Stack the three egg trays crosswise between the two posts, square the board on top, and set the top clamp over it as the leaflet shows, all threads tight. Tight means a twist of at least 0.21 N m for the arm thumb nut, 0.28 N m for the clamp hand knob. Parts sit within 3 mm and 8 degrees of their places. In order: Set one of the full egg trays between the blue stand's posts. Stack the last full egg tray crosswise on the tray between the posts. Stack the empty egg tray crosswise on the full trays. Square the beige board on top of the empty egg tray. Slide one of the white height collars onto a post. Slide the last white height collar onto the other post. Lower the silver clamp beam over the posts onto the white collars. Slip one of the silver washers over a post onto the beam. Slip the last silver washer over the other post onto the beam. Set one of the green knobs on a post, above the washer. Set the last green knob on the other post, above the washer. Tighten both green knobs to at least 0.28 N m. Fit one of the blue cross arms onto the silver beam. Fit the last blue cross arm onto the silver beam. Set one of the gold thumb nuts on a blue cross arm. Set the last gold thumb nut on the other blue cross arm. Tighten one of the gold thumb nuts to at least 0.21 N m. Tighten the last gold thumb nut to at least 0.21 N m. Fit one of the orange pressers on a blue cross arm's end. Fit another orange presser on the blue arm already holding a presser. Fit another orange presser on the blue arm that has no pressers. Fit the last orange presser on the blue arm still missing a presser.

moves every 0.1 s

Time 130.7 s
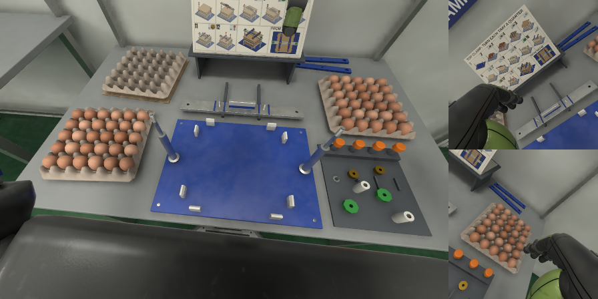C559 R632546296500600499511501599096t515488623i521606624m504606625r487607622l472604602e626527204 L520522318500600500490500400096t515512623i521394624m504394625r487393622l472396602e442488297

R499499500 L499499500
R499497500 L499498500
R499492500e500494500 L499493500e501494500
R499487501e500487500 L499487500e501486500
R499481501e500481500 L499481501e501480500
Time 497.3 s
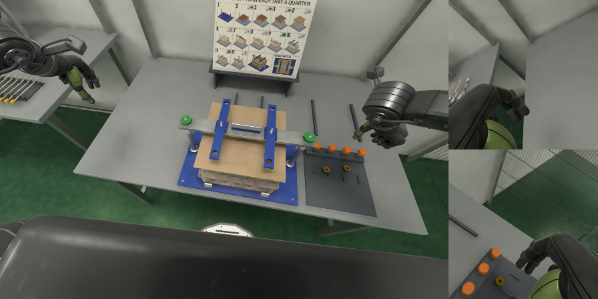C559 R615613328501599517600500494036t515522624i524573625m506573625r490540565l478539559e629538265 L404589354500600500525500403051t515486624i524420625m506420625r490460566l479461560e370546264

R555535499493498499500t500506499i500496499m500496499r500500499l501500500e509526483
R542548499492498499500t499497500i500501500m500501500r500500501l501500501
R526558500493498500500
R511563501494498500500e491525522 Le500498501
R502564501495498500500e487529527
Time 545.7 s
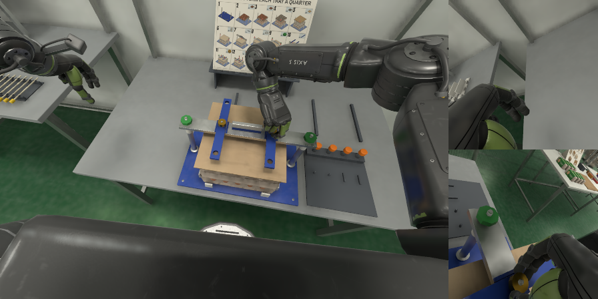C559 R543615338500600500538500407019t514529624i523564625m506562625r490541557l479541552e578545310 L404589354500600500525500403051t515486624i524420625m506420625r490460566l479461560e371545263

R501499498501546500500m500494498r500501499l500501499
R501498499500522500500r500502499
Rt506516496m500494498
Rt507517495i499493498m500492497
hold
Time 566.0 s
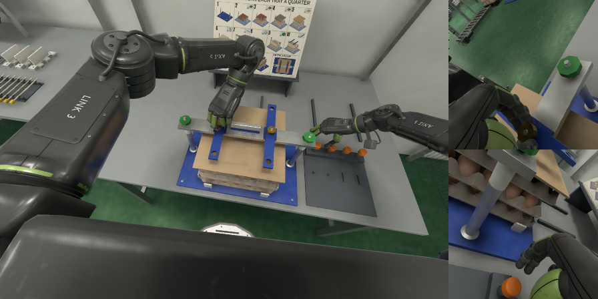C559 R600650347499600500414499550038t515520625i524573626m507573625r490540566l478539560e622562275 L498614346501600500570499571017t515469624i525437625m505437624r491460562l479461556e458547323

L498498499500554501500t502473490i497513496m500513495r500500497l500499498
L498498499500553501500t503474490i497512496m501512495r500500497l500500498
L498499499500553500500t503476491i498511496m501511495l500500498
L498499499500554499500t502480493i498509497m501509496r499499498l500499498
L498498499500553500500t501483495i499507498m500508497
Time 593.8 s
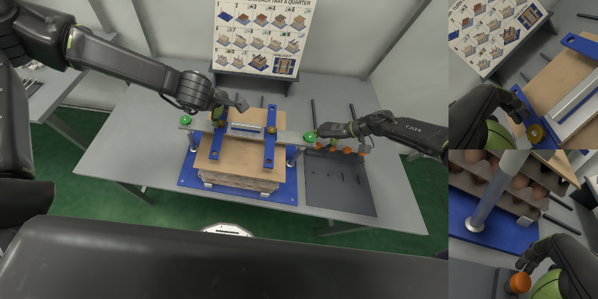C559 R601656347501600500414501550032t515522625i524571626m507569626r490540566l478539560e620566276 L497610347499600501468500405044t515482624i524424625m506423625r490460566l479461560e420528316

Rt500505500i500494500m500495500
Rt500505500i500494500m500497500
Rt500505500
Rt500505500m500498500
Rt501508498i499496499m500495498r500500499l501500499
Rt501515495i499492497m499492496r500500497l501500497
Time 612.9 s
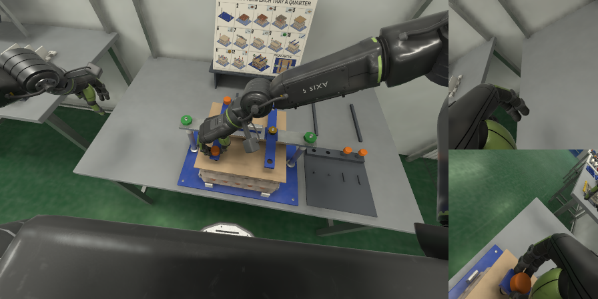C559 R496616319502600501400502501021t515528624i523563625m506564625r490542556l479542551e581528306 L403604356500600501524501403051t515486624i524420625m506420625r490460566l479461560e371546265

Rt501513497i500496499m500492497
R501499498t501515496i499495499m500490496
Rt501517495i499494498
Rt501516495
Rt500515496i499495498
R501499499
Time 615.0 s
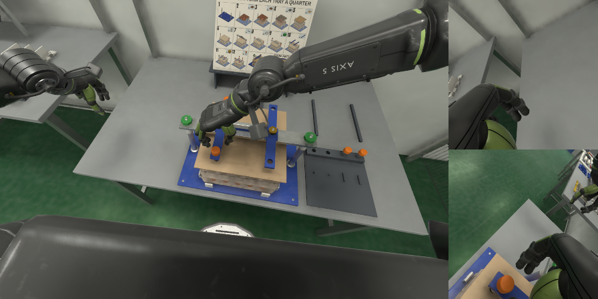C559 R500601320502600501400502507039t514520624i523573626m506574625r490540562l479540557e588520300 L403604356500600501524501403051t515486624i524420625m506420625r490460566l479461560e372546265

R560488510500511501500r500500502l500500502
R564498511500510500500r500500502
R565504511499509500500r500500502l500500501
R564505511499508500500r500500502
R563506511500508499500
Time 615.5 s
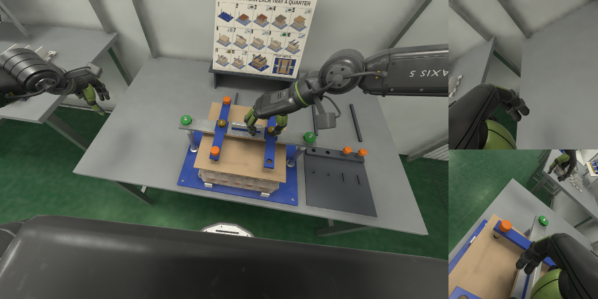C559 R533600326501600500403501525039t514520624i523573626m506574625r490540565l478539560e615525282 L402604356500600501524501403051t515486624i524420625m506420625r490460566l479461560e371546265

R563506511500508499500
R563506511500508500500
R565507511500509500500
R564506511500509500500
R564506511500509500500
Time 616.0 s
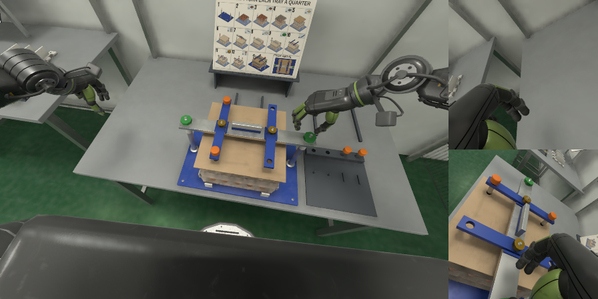C559 R568604332500600500409500541039t514520624i523573626m506574625r490540566l478539560e629535264 L402604356500600501524501403051t515486624i524420625m506420625r490460566l479461560e371546265

R563506512500508499500
R563506512500508499500
R563506511500509500500
R563507511500509500500
R562510511500509500500e500505501
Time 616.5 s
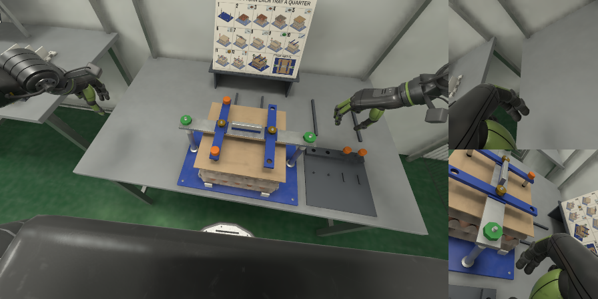C559 R602608338500600500416500555039t514520624i523573626m506574625r490540566l478539560e632542256 L402604356500600501524501403051t515486624i524420625m506420625r490460566l479461560e371546265

R561516511500510500500e498506507
R555527510500510500500e496510513
R547539508500511500500
R530550506501511499500
R514559503500510499500
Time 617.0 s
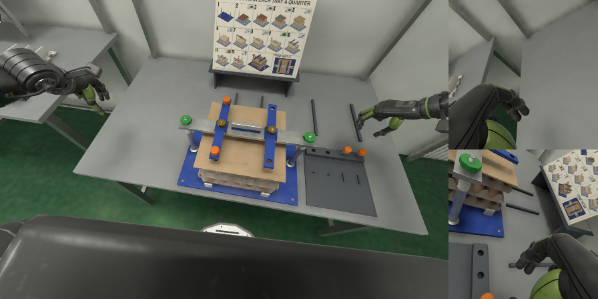C559 R629626343500600500429500570039t514520624i523573626m506574625r490540566l478539560e630549263 L402604356499600501524501403051t515486624i524420625m506420625r490460566l479461560e371546265

R503555500500508500500
R499548499501506500500
R498535499
R498522499501502499500
R498510500
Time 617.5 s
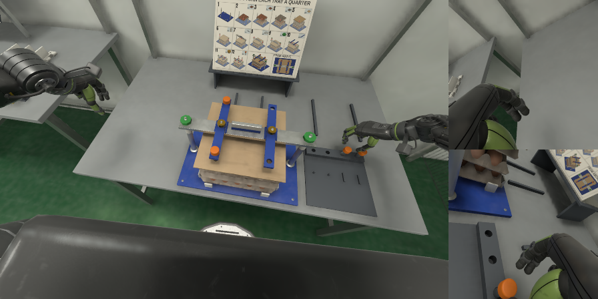C559 R630649343500600500436500576039t514520624i523573626m506574625r490540566l478539560e627561268 L402604356499600501524501403051t515486624i524420625m506420625r490460566l479461560e371546265

R499502499500500500500
R500499499
hold
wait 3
R499498500
R498498500
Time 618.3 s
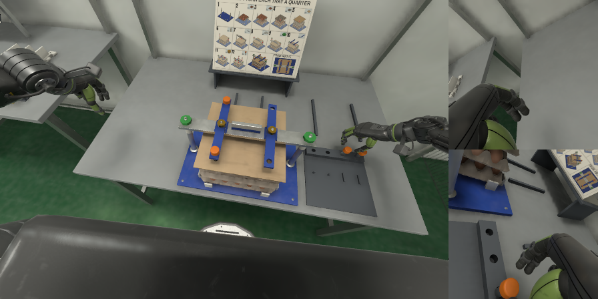C559 R630649343500600500436500576039t514520624i523573626m506574625r490540566l478539560e627561268 L402604356499600501524501403051t515486624i524420625m506420625r490460566l479461560e371546265

hold
hold
hold
R501505496500501499500
R502512493500501498500
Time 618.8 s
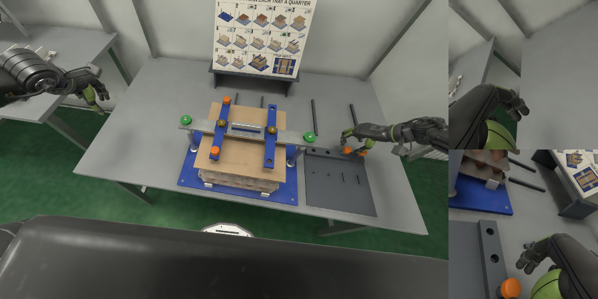C559 R630651343501600500436501577039t514520624i523573626m506574625r490540566l478539560e627561268 L402604356499600501524501403051t515486624i524420625m506420625r490460566l479461560e371546265

R501516494
R500514498
R500509499
hold
hold
hold
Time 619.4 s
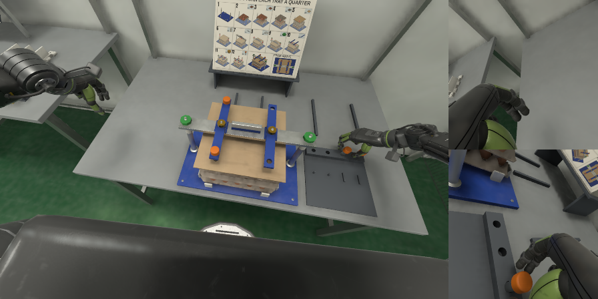C559 R631656342502600500436501577039t514520624i523573626m506574625r490540566l478539560e626565269 L402604356499600501524501403051t515486624i524420625m506420625r490460566l479461560e371546265

Rt501506500i500494500m500494500
Rt501511500m500490500
Rt500505500i500494500m500495500
Rt500504500i500494500m500495500
Rt500503499i500498499m500498499
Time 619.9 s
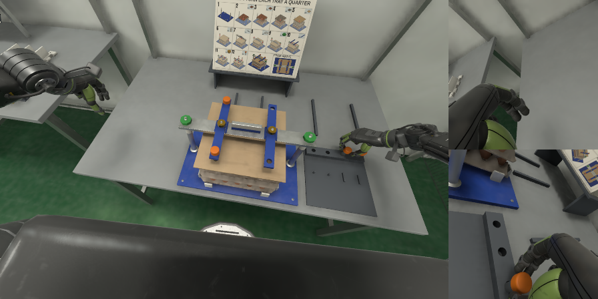C559 R631656342502600500436501577024t515527625i523565626m506566626r490540566l478539560e626565269 L402604356499600501524501403051t515486624i524420625m506420625r490460566l479461560e371546265

Rt501510497i500495498m500494498r500501498l501500498
Rt501513496i500496498r500500497
Rt501513496i499494498m500493497l501500497
R499497499t500513497m500492497r500500497
R499491499t500514496i499493498m500491496r500500497l501500498
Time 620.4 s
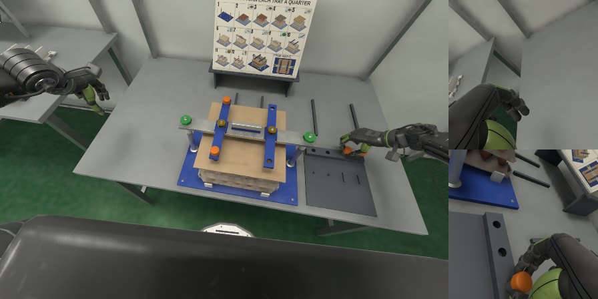C559 R630656342502600500436501577020t516529624i523564625m506566625r490540562l479539557e626565269 L402604356499600501524501403051t515486624i524420625m506420625r490460566l479461560e371546265

R499483500m500491497l501500498
R492476502500498499500t501515496r500500497l500500498
R481472505500496500500t501517495i499493498m499490496l500500498
R466468511500493500500t501519494i499492498m499489496r499500497l500500498
R454466515500490500500t502520493i499491497m499488495r499501498l500501498
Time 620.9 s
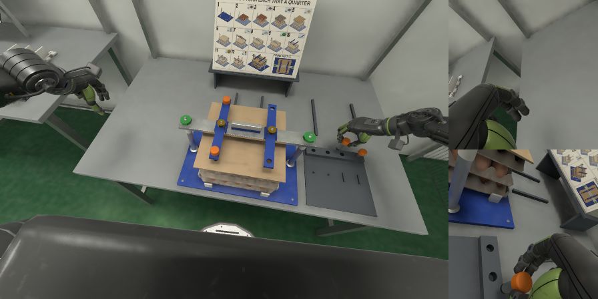C559 R620642346502600500430501572020t515530624i524563625m506565625r490540558l479540553e628556267 L402604356499600501524501403051t515486624i524420625m506420625r490460566l479461560e371546265

R448464517500488500500t502521493l500501498e494477516
R447464516499488500500i498491497r500501499e491478520
R447464516499488500500r500501499l500501499e488480520
R447464516500488500500e485479523
R447464517500488500500e482482525
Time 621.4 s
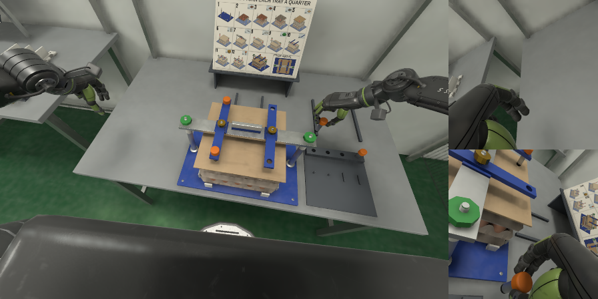C559 R591624355502600500416502554019t515530624i523563624m506565625r490541557l478541552e623544277 L402604356499600501524501403051t515486624i524420625m506420625r490460566l479461560e371546265

R446464517500488500500r500502499l500501499e479484526
R446465517500488500500e476484526
R447464517500488501500
R447464517499488501500
R447467516499488500500
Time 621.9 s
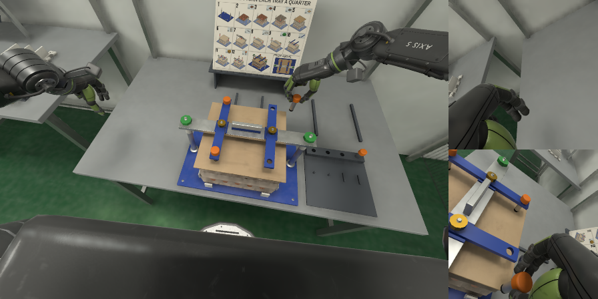C559 R562605366502600499406502533019t515530624i523563624m506565625r490543556l478542551e609536291 L402604356499600501524501403051t515486624i524420625m506420625r490460566l479461560e371546264

R450473515500488500500
R458482512500489501500
R476498506500492501500
R493510502501495500500
R502510499
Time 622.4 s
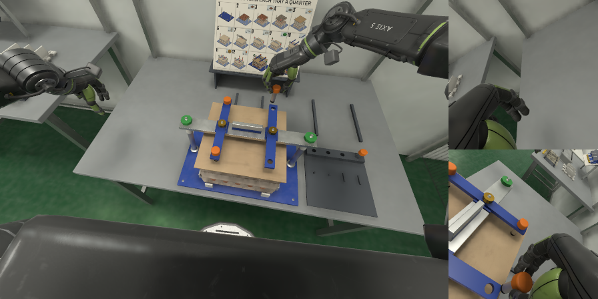C559 R547602370502600500402502519019t515530624i523563624m506565625r490543556l478542551e596536301 L403604356500600501524501403051t515486624i524420625m506420625r490460566l479461560e371546264

hold
hold
R500499499500499500500
R500499499
hold
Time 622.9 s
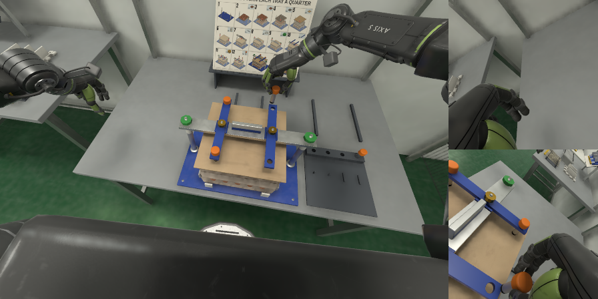C559 R547603370502600500402502518019t515530624i523563624m506565625r490543556l478542551e596537301 L402604356500600501524501403051t515486624i524420625m506420625r490460566l479461560e371546264

Rt501521493i499491498m500488495
hold
R502498498
R503498498
Rt501520493i499492497
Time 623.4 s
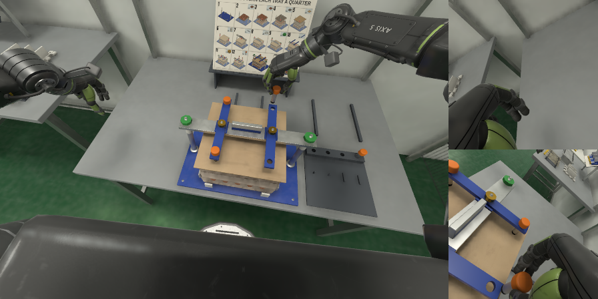C559 R548602370502600500402502518019t515530624i524563625m506565625r490543556l478542551e596537301 L402604356500600501524501403051t515486624i524420625m506420625r490460566l479461560e371546264

Rt501519494m500489496
hold
hold
R501499495
R502500492500500501500
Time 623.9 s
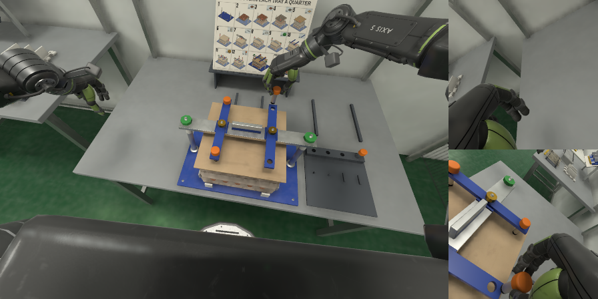C559 R548603369502600500402502518019t515530624i524563625m506565625r490543556l478542551e597537301 L402604356500600501524501403051t515486624i524420625m506420625r490460566l479461560e371546264

R503500489
R503500487
R502500488500500501500
R502500490
R501501495
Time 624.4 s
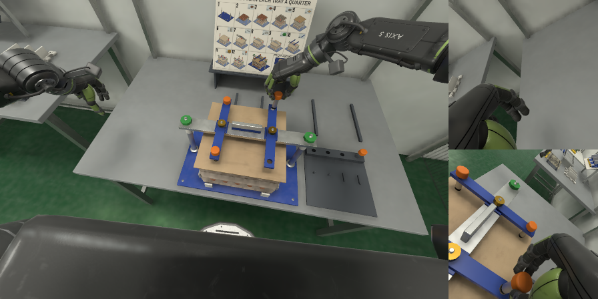C559 R548603364501600500402501518019t515530624i524563625m506565625r490543556l478542551e601536298 L402604356500600501524501403051t515486624i524420625m506420625r490460566l479461560e371546264

R500502500
R499503501
R499503501
R500504500
R501504498
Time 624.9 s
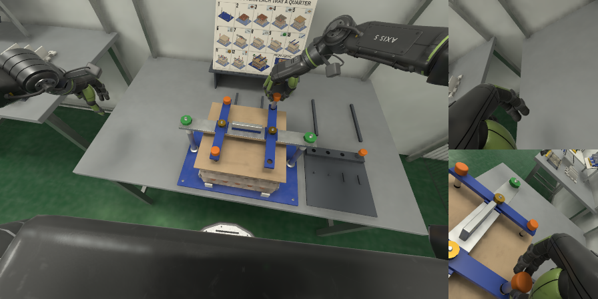C559 R548606365501600500402501518019t515530624i524563625m506565625r490543556l478542551e601537298 L402604356500600501524501403051t515486624i524420625m506420625r490460566l479461560e371546264

hold
R501500498
hold
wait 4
Ri498492498m500488495
R500499499
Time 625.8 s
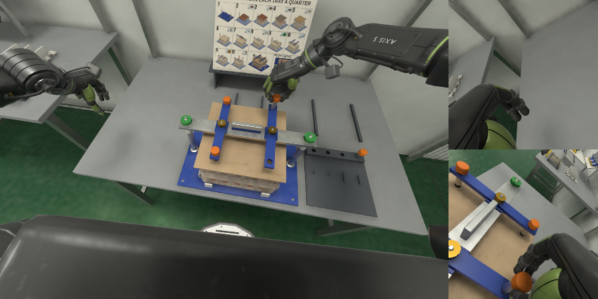C559 R548606365501600500402501518020t515530624i524563625m506565625r490543556l478542551e601538298 L402604356500600501524501403051t515486624i524420625m506420625r490460566l479461560e371546264

hold
hold
hold
R501503498t501518494i499493498m500489495
R501508498t501517495
R502512498
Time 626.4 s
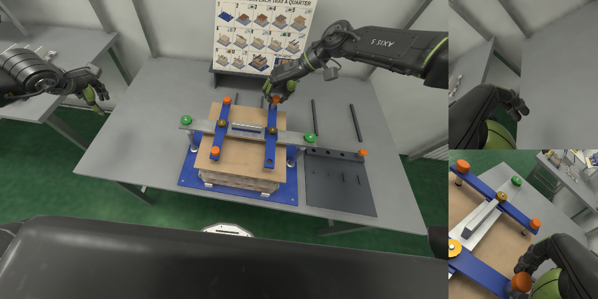C559 R548608365501600500402501518020t515529624i523563625m507565625r490543556l478542551e601539299 L402604356500600501524501403051t515486624i524420625m506420625r490460566l479461560e371546264

R501514499
R501514499499500500500
R501511499
R501508498
R501505498
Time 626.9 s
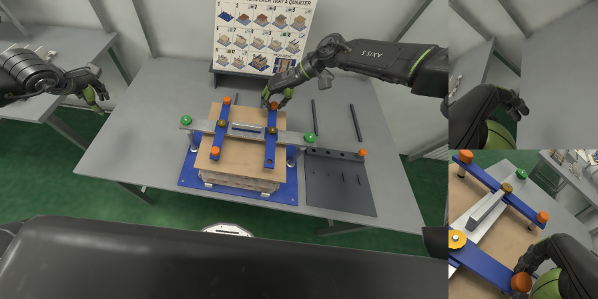C559 R548616365501600499402501518020t515529624i523563625m507565625r490543556l478542551e600543300 L402604356500600501524501403051t515486624i524420625m506420625r490460566l479461560e371546264

R501502499
hold
hold
Rt502519494 L501499499
Rt501514496i499495499m499492497
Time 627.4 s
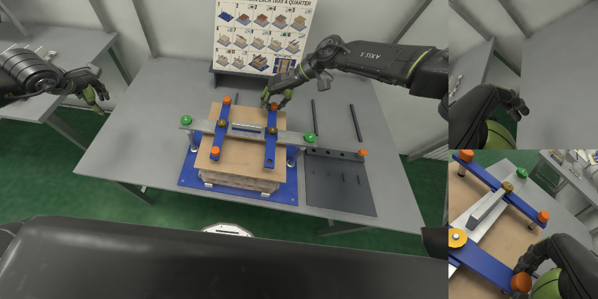C559 R548616365501600499402501518020t515529624i523563625m507565625r490543556l478542551e600543300 L402604356500600501524501403051t515486624i524420625m506420625r490460566l479461560e371546264

Rt500505499i500498500m500497499
R501499499t500499500i500501500m500501500
Rt500497500i500503500m501503500
R501498498t500496500i500505500m500505500
R501492498t500492500i500510500m500508500r500498504l501498503
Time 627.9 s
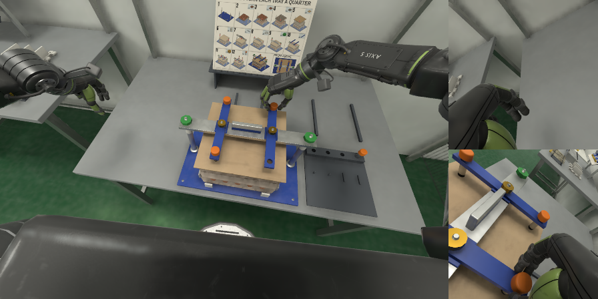C559 R548616365501600499402501518028t515525624i524567625m507569625r490543556l478542551e600543300 L402604356500600501524501403051t515486624i524420625m506420625r490460566l479461560e371546264

R502485498501501500500t500494500i500507500m500506500r500499504l500499503
R506478497501505500500m500503500r500498507l501498506
R515477495500509500500t500499500r500500504l500499503
R533491492500513500500r500500504l501498503
R549508488500516500500r500500502l501499503
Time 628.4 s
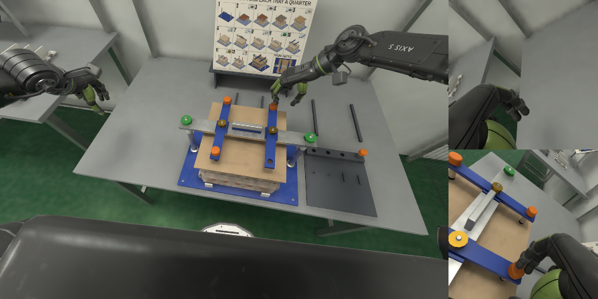C559 R558609362501600499406501533038t515520624i524573625m507574625r490541563l479539557e607537294 L402604356500600501524501403051t515486624i524420625m506420625r490460566l479461560e371546264

R557519485500517501500r500500502e531502471
R558521485500517501500r500500502l500500502e528504471
R557523485500517500500r500499501e525508472
R556523485500516500500r500499501e524515471
R556524485500515500500e522520470
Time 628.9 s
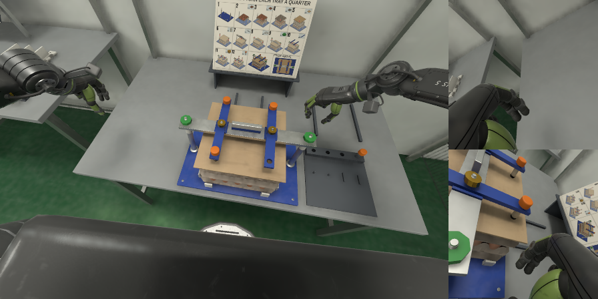C559 R588622354500600499420500561038t515520624i524573625m507573625r490540566l479539559e622541278 L402604356500600501524501403051t515486624i524420625m506420625r490460566l479461560e371546265

R557523486501516500500
R557524486500517499500
R556523486500516499500
R555523486500515500500
R556523485501516500500
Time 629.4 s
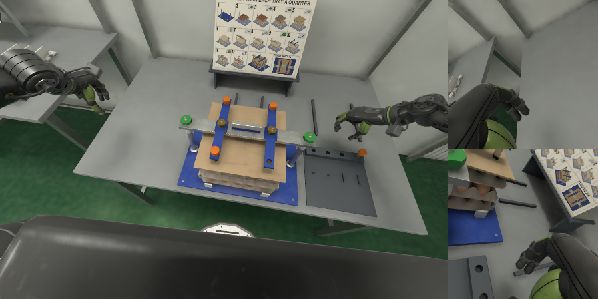C559 R619635347500600499442500582038t515520624i524573625m507573625r490540566l479539559e629550265 L402604356500600501524501403051t515486624i524420625m506420625r490460566l479461560e371546265

R556523485501516500500
R555523486500516500500
R548521487500514500500
R539518490501511500500
R523517494500507499500
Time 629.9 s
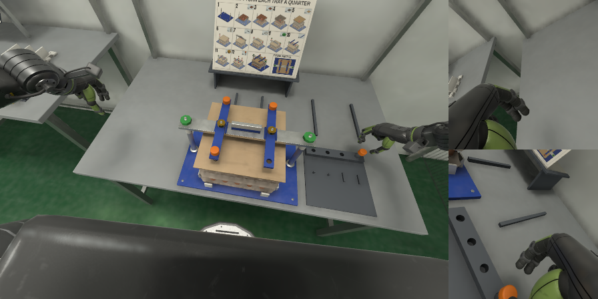C559 R645647340499600500465500594038t515520624i524573625m507573625r490540566l479539559e630558261 L402604356499600501524501403051t515486624i524420625m506420625r490460566l479461560e371546265

R508515497500503499500
R500508499
R500502499
hold
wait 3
R499499500
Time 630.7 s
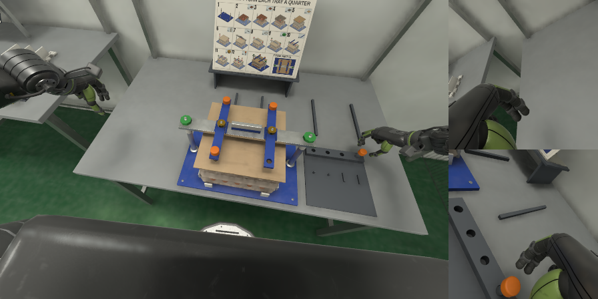C559 R646650340500600500466500594038t515520624i524573625m507573625r490540566l479539559e629561262 L402604356499600501524501403051t515486624i524420625m506420625r490460566l479461560e371546265

R498499500
hold
hold
R500498499
hold
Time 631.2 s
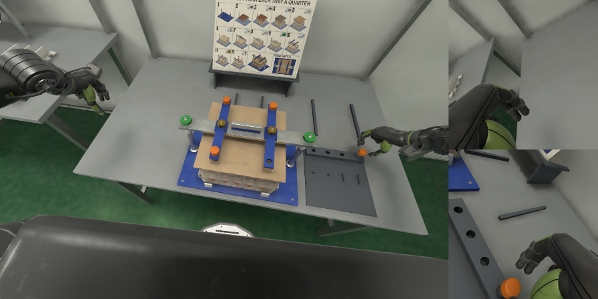C559 R645650340500600500466500594038t515520624i524573625m507573625r490540566l479539559e629561262 L402604356499600501524501403051t515486624i524420625m506420625r490460566l479461560e371546265

R499502498
R499508496500500499500
R499512495
R499514497
R500511499
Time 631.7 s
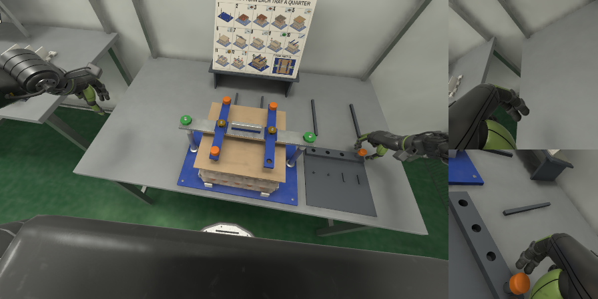C559 R645656339501600500466501594038t515520624i524573625m507573625r490540566l479539559e629564263 L402604356499600501524501403051t515486624i524420625m506420625r490460566l479461560e371546265

hold
R500500499
hold
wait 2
Rt500506500i500495500m500495500
Rt500503500i500499500m499500500
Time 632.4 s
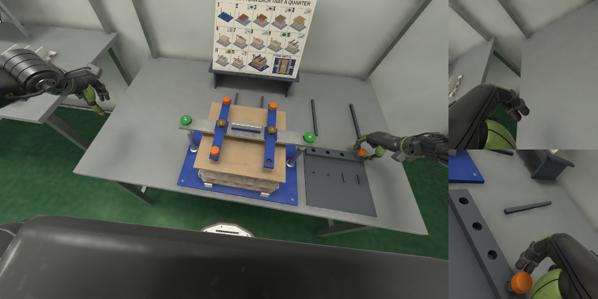C559 R645656339501600500466500594033t515522624i524571625m507571625r490540566l479539559e628565263 L402604356499600501524501403051t515486624i524420625m506420625r490460566l479461560e371546265

Rt501510498i500496499m499496499r500500499l500501499
Rt500504500i500495500m500496500r500500501l500500501
Ri500496500m500496500l500500501
Rt499501501i500497501m500497501r500500501
Rt500503500i500497500m500496500
hold
